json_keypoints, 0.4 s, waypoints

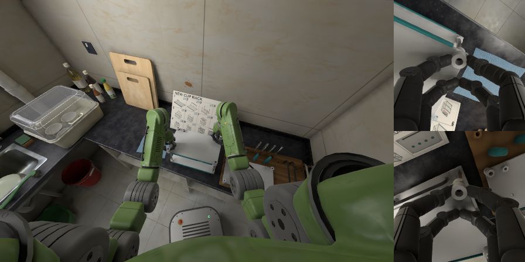R 495 -212 183, 0 -1 -100, -74 -67 1, 15, tips 18 -15 146, 18 16 146, -18 6 143, -18 -6 143. L 502 96 184, -1 0 -100, 3 100 0, 15, tips 18 15 146, 18 -16 146, -18 -6 142, -18 6 142. Base. Camera 106 -12 865, 57 -9 -81, -16 -99 0
{"right": {"points": [495.4, -211.7, 303.5, 508.0, -200.6, 183.4, 481.8, -224.1, 183.6], "thumb": [18.3, -15.3, 146.3], "index": [18.4, 15.8, 146.5], "middle": [-18.4, 6.2, 142.6], "ring": [-18.4, -6.2, 142.7]}, "left": {"points": [502.5, 95.8, 304.1, 502.3, 113.8, 184.2, 501.3, 78.6, 184.0], "thumb": [18.4, 15.0, 145.8], "index": [18.4, -16.2, 146.4], "middle": [-18.4, -6.1, 142.4], "ring": [-18.4, 6.1, 142.4]}, "base": [0.0, 0.0, 0.000]}

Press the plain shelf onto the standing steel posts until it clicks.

{"right": {"points": [494.8, -212.6, 298.1, 501.9, -206.7, 178.0, 487.0, -220.1, 178.1], "thumb": [18.4, -4.0, 141.8], "index": [18.4, 0.6, 140.6], "middle": [-18.4, 1.2, 140.5], "ring": [-18.4, -1.2, 140.7]}, "left": {"points": [502.4, 96.0, 299.2, 502.0, 106.9, 179.3, 501.4, 86.3, 179.1], "thumb": [18.4, 5.5, 142.0], "index": [18.4, 0.1, 140.0], "middle": [-18.4, -1.3, 139.8], "ring": [-18.4, 1.3, 139.8]}, "base": [0.1, 0.0, 0.000]}
